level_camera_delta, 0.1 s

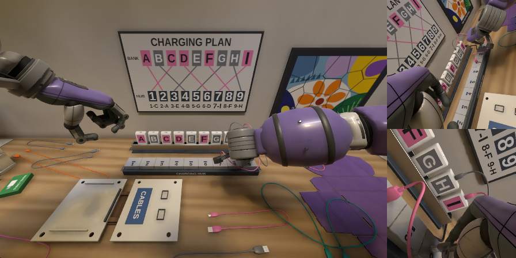R 214 367 385, 52 85 10, 8 -16 98, 0, tips 15 38 125, 17 55 126, 6 45 63, -10 43 56. L -202 188 259, 0 100 0, -72 1 -70, 15, tips 17 -26 106, 17 -68 107, 6 -43 74, -10 -40 66. Base. Head 0 33. Camera 441, 0 54 84, 100 0 0

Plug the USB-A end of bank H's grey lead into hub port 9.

R500502500t501512496i501489496m500500500r500500500 L500500500500500500499i500500500m500500500r500500499 B500500500
